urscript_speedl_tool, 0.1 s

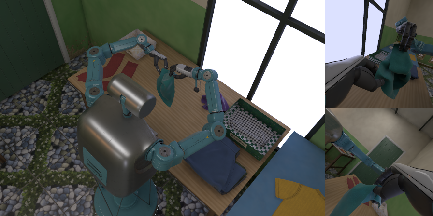R 92 1196 1064, -49 82 29, -71 -57 41, 0, tips 17 43 122, 21 57 125, 4 55 124. L 27 1277 1159, 6 62 -78, -100 0 -8, 0, tips 15 -43 122, 22 -56 124, 4 -54 124. Base. Camera 1538, 2 82 58, 100 -3 0

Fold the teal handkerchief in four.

speedl(in_tool([0.007, -0.040, 0.010, 0.00, -0.01, 0.14]), a=5) # right
rq_move(255) # right
set_thumb([0.000, 0.000, 0.000]) # right
set_index([0.000, 0.000, 0.000]) # right
set_middle([0.000, 0.000, 0.000]) # right
speedl(in_tool([0.100, 0.035, -0.102, 0.16, -0.14, -0.13]), a=5) # left
rq_move(255) # left
set_thumb([0.000, 0.000, 0.000]) # left
set_index([0.000, 0.000, 0.000]) # left
set_middle([0.000, 0.000, 0.000]) # left
set_base([0.000, 0.000, 0.00])
